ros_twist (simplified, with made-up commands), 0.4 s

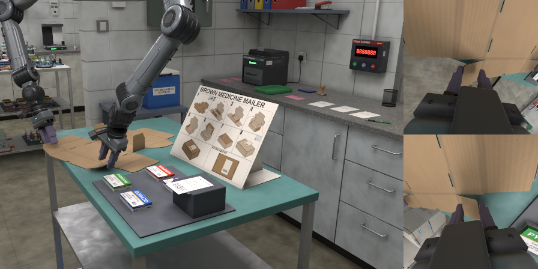R -179 -155 33, 0 43 -90, 0 -90 -43, 37. L -178 181 34, -1 -43 -90, -1 -90 43, 37. Base. Camera -1092 -1242 560, 77 56 -29, 59 -81 1

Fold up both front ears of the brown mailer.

right_twist: {linear: {x: 0.000, y: 0.068, z: 0.080}, angular: {x: -0.03, y: -0.01, z: 0.00}}
right_gripper: {position: 0.036}
left_twist: {linear: {x: -0.001, y: -0.068, z: 0.081}, angular: {x: 0.03, y: -0.01, z: 0.00}}
left_gripper: {position: 0.036}
cmd_vel: {linear: {x: 0.000, y: 0.000}, angular: {z: 0.000}}
